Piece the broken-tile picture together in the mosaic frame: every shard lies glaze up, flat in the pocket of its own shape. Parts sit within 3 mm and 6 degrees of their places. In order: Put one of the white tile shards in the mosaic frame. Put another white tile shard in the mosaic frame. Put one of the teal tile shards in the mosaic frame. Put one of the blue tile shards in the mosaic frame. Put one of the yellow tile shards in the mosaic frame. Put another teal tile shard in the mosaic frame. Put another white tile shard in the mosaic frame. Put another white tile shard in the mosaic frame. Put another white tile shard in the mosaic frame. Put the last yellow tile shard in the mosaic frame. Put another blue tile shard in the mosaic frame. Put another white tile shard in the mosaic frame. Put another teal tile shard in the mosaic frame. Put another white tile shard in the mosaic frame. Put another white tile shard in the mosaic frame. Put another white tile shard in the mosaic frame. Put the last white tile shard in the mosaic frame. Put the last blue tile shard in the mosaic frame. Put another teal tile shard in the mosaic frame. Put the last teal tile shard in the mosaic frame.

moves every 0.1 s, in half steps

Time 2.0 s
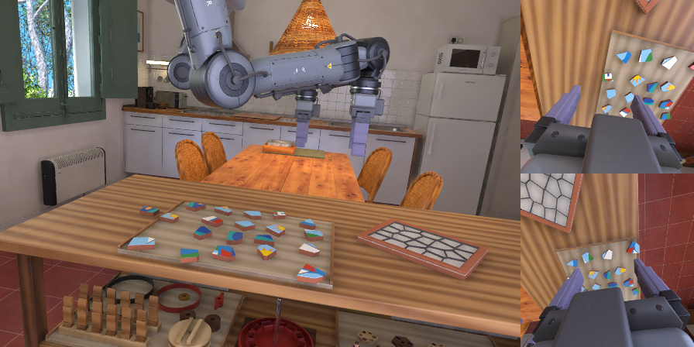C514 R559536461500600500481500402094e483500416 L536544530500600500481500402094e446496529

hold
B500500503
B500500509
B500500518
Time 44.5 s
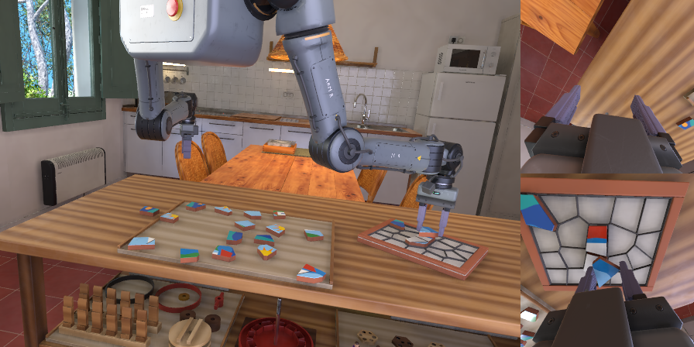C514 R626592485500600500587500450044e545531446 L430577620500600500526500403094e422536530

R547500484500462500500
R547500484502462499500
R547500482502462499500
R545502483500464500500
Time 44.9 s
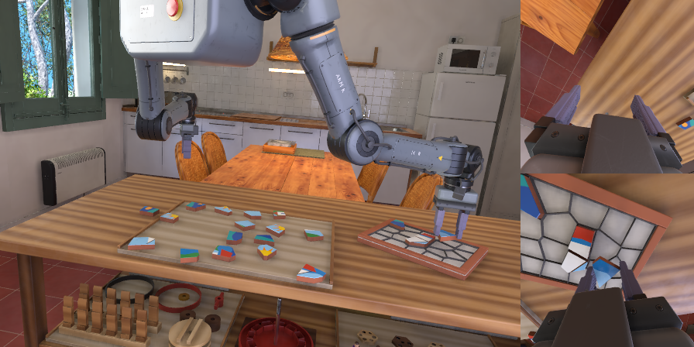C514 R637592482500600500597500478044e555526446 L430577620500600500526500403094e422536530

R546504485499464498500
R542508486499462498500
R536510487500462500500
R526508490500468500500
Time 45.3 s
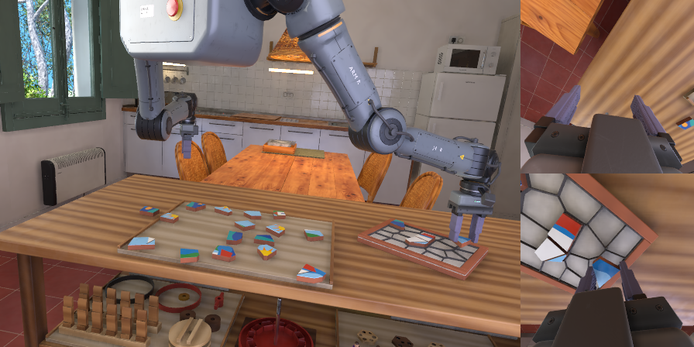C514 R646594479500600500600500506044e566519445 L430577620500600500526500403094e422536530

R518506496500476500500
R508506499500488500500
R502502499
hold
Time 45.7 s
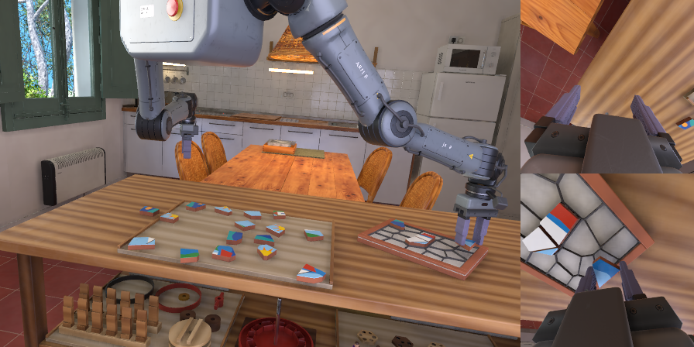C514 R649595478500600500599500517044e569516445 L430577620500600500526500403094e422536530

hold
R501510502500498500500
R501522502
R498524501
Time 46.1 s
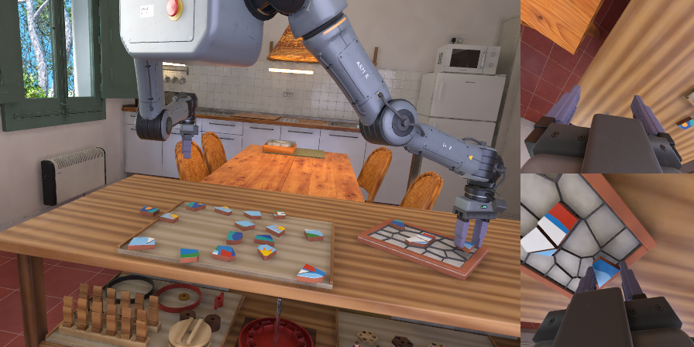C514 R648597478500600500598500518044e570516445 L430577620500600500526500403094e422536530

R498520501
R500514500
R502508499500500500510
R502502499500500500506
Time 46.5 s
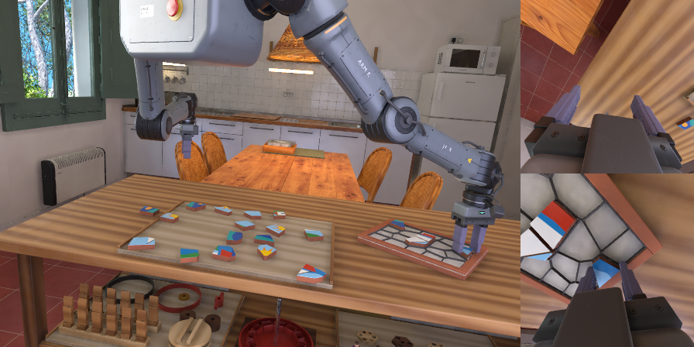C514 R648601478500600500598500518044e571515446 L430577620500600500526500403094e422536530

hold
hold
hold
R500490500
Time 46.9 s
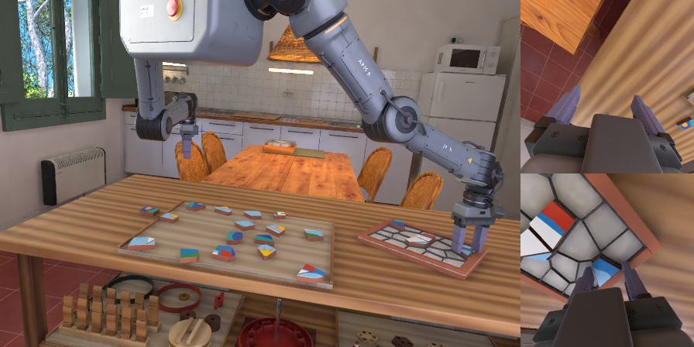C514 R648601478500600500598500518050e571514446 L430577620500600500526500403094e422536530

R500480500
R500484500e486512503
Re485512510
hold
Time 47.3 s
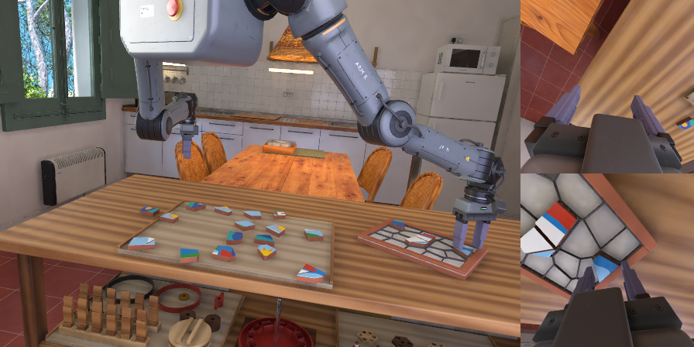C514 R648598478500600500598500518050e568517446 L430577620500600500526500403094e422536530

R500500500500500500508e489508511
R493490498e477518507
R478478500e465526498
R460476496500498500500
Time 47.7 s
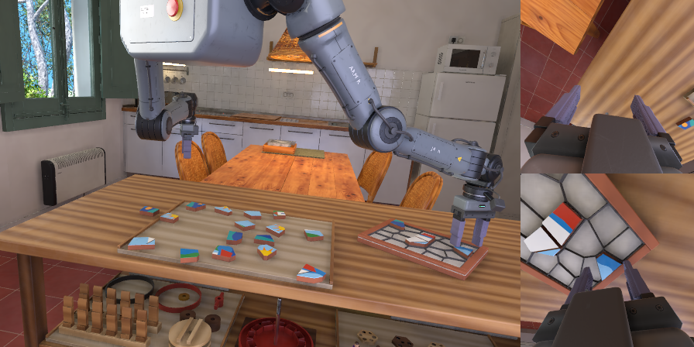C514 R646595478500600500598500518058e564520447 L430577620500600500526500403094e422536530

R441480492500496500500
R419488490500496500500
R403494487500496500500
R397498488
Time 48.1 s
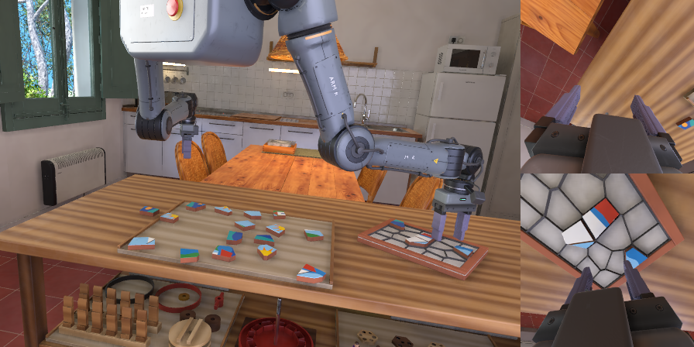C514 R633592476501600501598499521058e545531443 L430577620500600500526500403094e422536530

R397500488498496501500
R397500488
R397502488501496502500
R397502488501496502500
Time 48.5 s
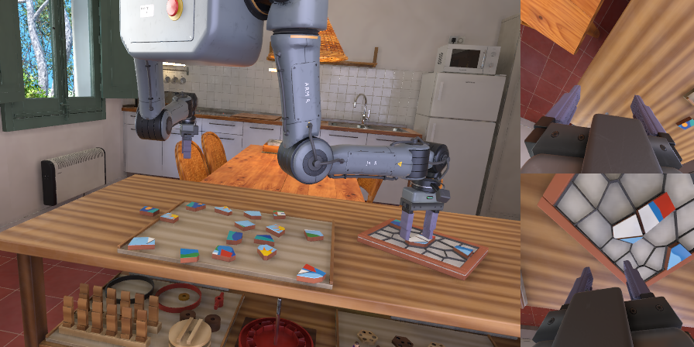C514 R607592473501600500597499524058e523537438 L430577620500600500526500403094e422536530

R397502488
R398502489500496500500
R400500489
R399500487501496502500
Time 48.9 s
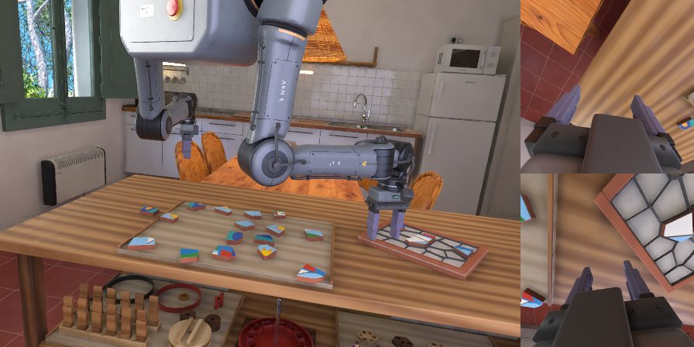C514 R587592470501600500597499526058e503537430 L430577620500600500526500403094e422536530

R397502488499496503500
R397502488498496501500
R399500487
R399500487501496502500
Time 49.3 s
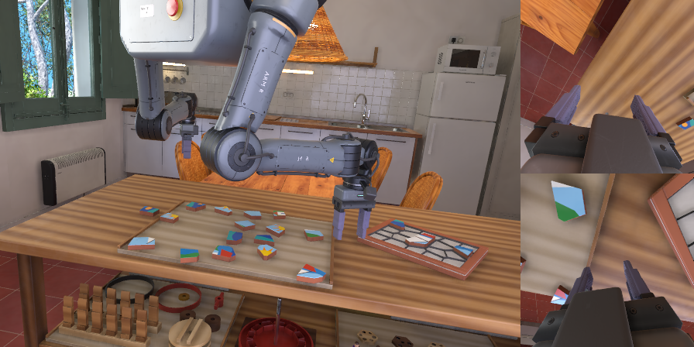C514 R561592467501600499596500528058e487532417 L430577620500600500526500403094e422536531

R400500489
R400502489500496500500
R401502486
R401504486500496500500
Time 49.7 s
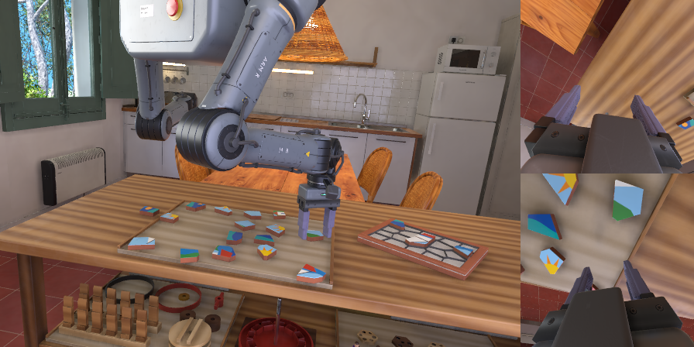C514 R541592465501600499595500531058e483523395 L430577620500600500526500403094e422536531

R400506491
R407508490503496501500
R417510491
R435512492501498502500
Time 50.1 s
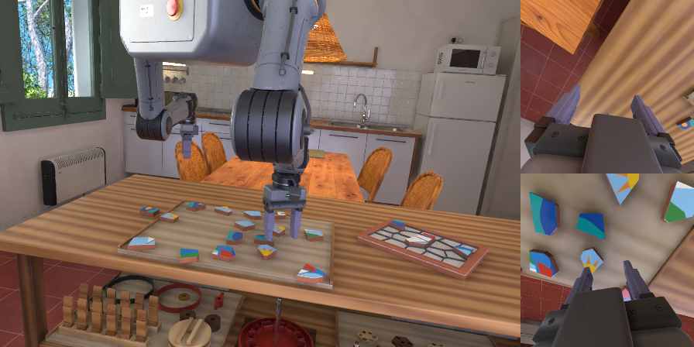C514 R518593461500600500594499534058e508515375 L430577619500600500526500403094e422536531

R460512496
R478508500500498500500
hold
hold
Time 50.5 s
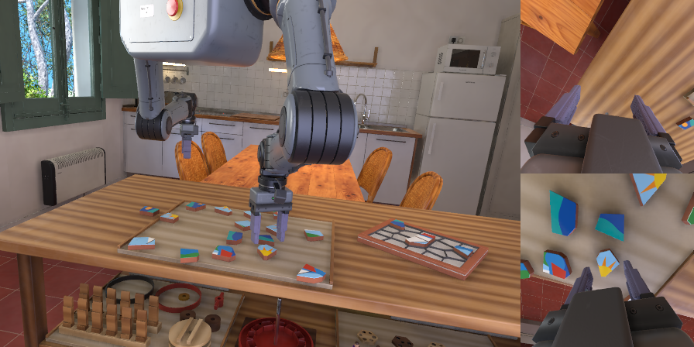C514 R512595461500600500594500535058e520514374 L430577620500600500526500403094e422536531

hold
R503514501
R505528502
R505530502
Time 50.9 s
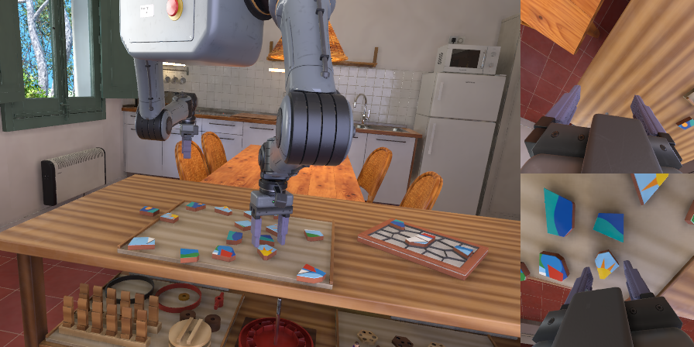C514 R512598461500600500594500535058e519515375 L430577620500600500526500403094e422536530

R503524501
R500516500
R499510498
R500504500
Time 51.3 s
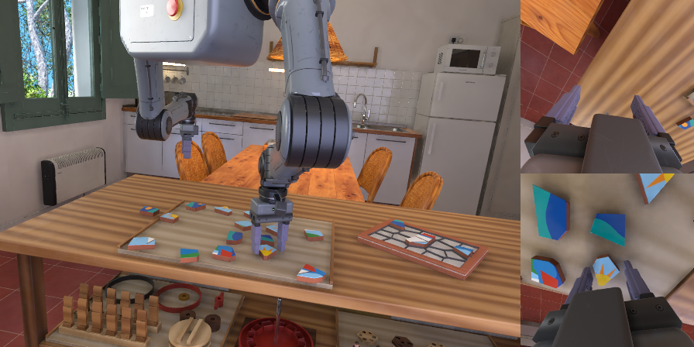C514 R512602461500600500594500535058e519516376 L430577620500600500526500403094e422536530

hold
hold
R500500500500500500482
hold
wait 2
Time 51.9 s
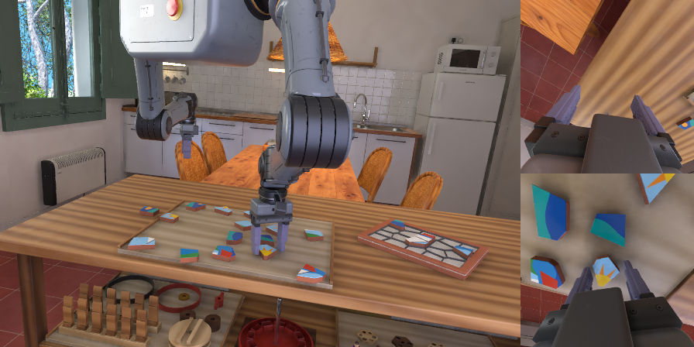C514 R512602461500600500594500535056e519516376 L430577620500600500526500403094e422536530

hold
hold
R500498500
R500486500
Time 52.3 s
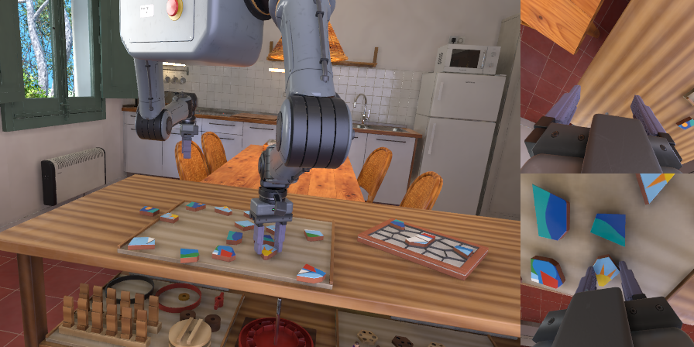C514 R512602461500600500594500535044e519516376 L430577620500600500526500403094e422536530

R502474499
R511468502500498500500
R524466506500496500500
R547470510500496500500
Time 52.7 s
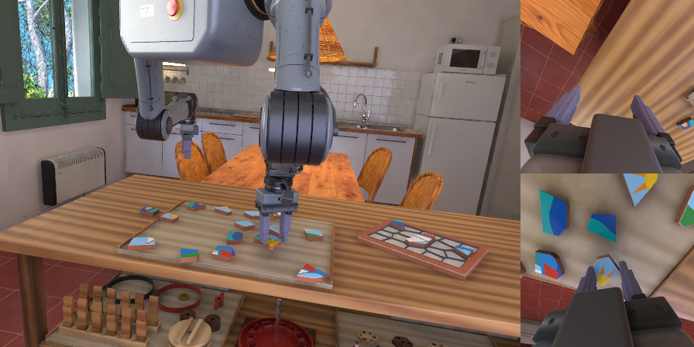C514 R515595461500600500593500536044e513515375 L430577620500600500526500403094e422536530

R568478511500494500500
R586486512500494500500
R602492515499494498500
R609496517499494498500
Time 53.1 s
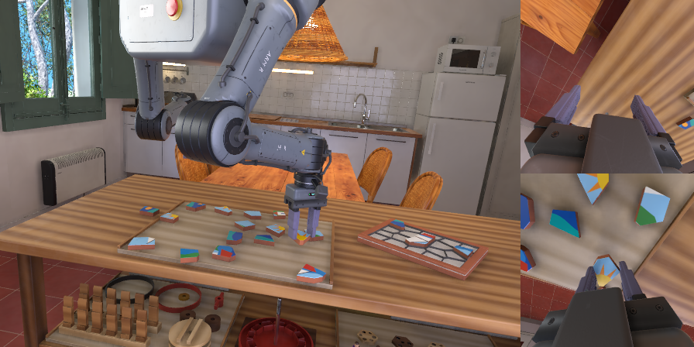C514 R533592464500600500592500540044e483521391 L430577620500600500526500403094e422536530

R609498517499494498500
R607500517500494500500
R610500518500494500500
R608498519499494498500
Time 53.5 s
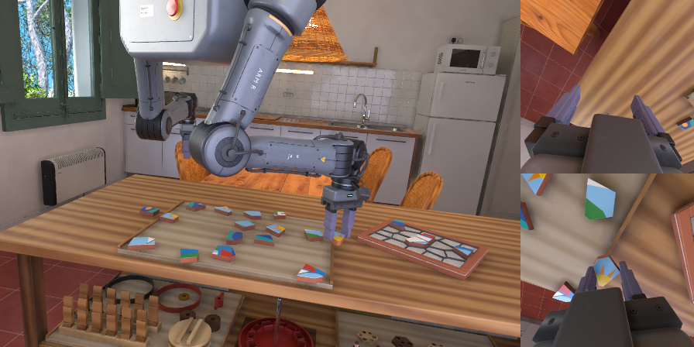C514 R559592468499600500589501545044e483531418 L430577620500600500526500403094e422536530

R610498518499494498500
R609498517499494498500
R608498519499494498500
R606498515499494498500
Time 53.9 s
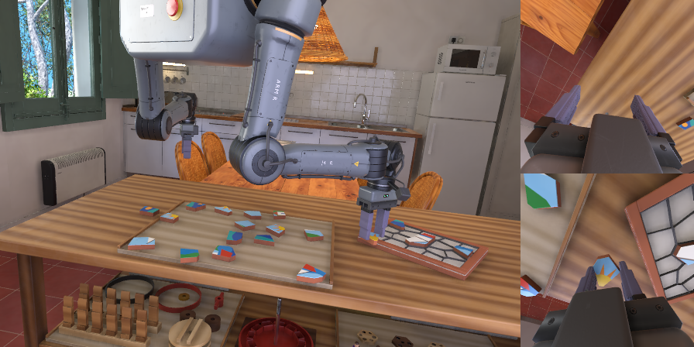C514 R583592472500600500587501549044e501537431 L430577620500600500526500403094e422536530

R606498515502494499500
R606500515502494499500
R606500515499494498500
R606502515499494498500
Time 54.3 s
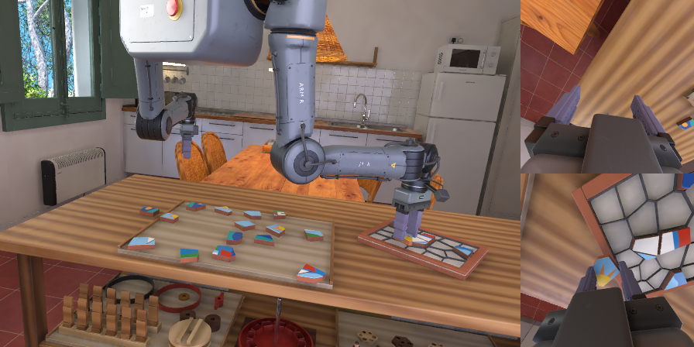C514 R607592475500600500585500553044e522537439 L430577620500600500526500403094e422536530

R603504517500494500500
R593506514500494500500
R581508512499494498500
R556510507501494497500
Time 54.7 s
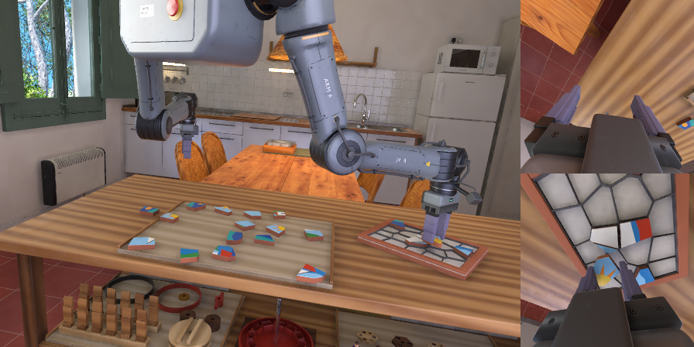C514 R624594478499600500582501557044e543532443 L430577620500600500526500403094e422536530

R536508504
R516504503
R505500502
hold
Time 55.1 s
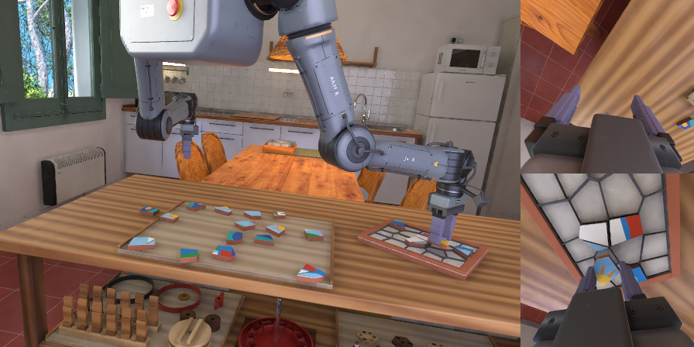C514 R629595479500600500582500558044e548530443 L430577620500600500526500403094e422536530

hold
R500512500
R500522500498498501500
R498524501
